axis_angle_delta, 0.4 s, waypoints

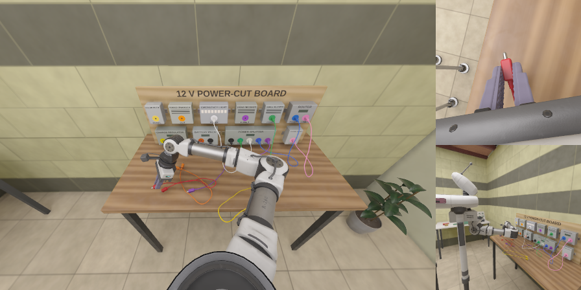R 618 294 885, -25 44 -86, 87 50 1, 13. Base. Camera 254 5 1438, 76 4 -65, 6 -100 0

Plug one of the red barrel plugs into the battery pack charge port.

position: 4.3 -2.8 6.7; rotation: 0.03 0.02 -1.00 26.7; gripper: 0.0
base: 0.0 0.0 0.0
